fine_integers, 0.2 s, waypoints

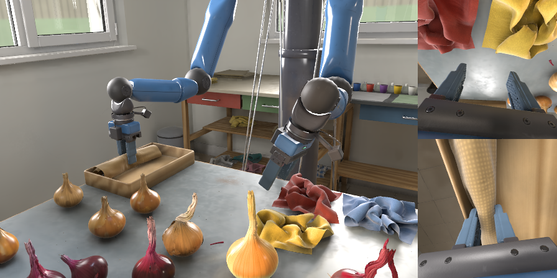R 557 -285 40, 0 1 -100, -5 100 1, 27. L 550 231 95, 4 -42 -91, 100 -4 6, 70. Base. Camera 1262 589 452, -75 -58 -31, -60 80 -3
55675,-28469,3968,-785,31402,100,2658,55013,23149,9492,20133,19110,-3817,6989,0,0,0

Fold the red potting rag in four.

55600,-28297,3995,-747,31414,315,3058,54986,23092,9532,20134,19111,-3820,6989,-1,-57,-7
